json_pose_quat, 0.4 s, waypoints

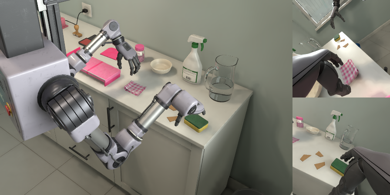R 551 -151 117, 2 27 -96, 96 25 9, 96, tips 15 -12 123, 26 104 125, 5 107 125, -16 106 122, -40 102 103. L 548 297 101, -1 2 -100, -32 95 2, 65, tips 15 -8 125, 24 -86 126, 5 -90 125, -15 -91 122, -37 -89 109. Base. Camera -210 -912 1058, 46 63 -62, 81 -58 1
{"right": {"position": [0.551, -0.151, 0.117], "rotation": [0.076, -0.602, -0.786, -0.113], "gripper": 0.096, "thumb": [0.015, -0.012, 0.123], "index": [0.026, 0.104, 0.125], "middle": [0.005, 0.107, 0.125], "ring": [-0.016, 0.106, 0.122], "little": [-0.040, 0.102, 0.103]}, "left": {"position": [0.548, 0.297, 0.101], "rotation": [0.001, 0.161, -0.987, -0.011], "gripper": 0.065, "thumb": [0.015, -0.008, 0.125], "index": [0.024, -0.086, 0.126], "middle": [0.005, -0.090, 0.125], "ring": [-0.015, -0.091, 0.122], "little": [-0.037, -0.089, 0.109]}, "base": [0.000, 0.000, 0.000]}

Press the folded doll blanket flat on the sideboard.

{"right": {"position": [0.550, -0.151, 0.117], "index": [0.026, 0.105, 0.125]}, "left": {"position": [0.533, 0.302, 0.071], "rotation": [0.009, 0.162, -0.986, -0.047], "gripper": 0.049, "thumb": [0.015, -0.014, 0.125], "index": [0.024, -0.077, 0.126], "middle": [0.005, -0.080, 0.125], "ring": [-0.014, -0.080, 0.122], "little": [-0.035, -0.079, 0.110]}}
